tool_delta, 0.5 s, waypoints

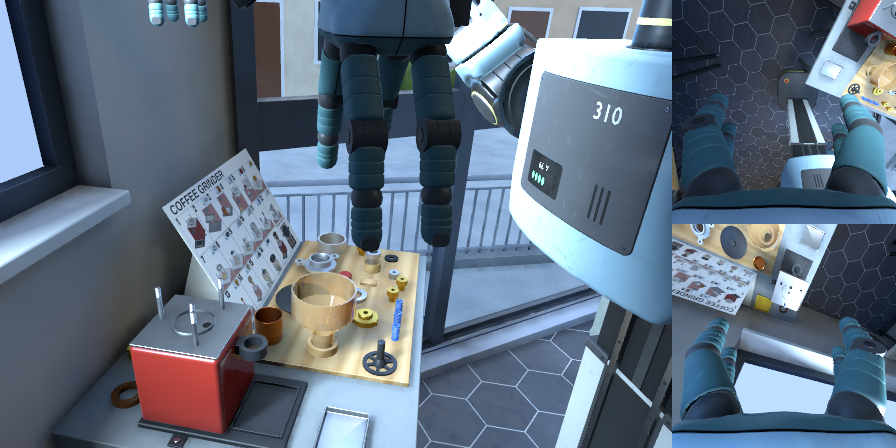R -188 13 636, 0 100 0, 17 0 -99, 112, tips 19 -66 131, 19 66 131, -19 66 131, -19 -66 131. L 26 100 288, 0 100 0, -17 0 99, 112, tips 19 66 131, 19 -66 131, -19 -66 131, -19 66 131. Base. Camera 605, 1 42 91, 100 -3 0

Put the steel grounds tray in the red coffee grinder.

R502497500500500500500 L498503499500500500500
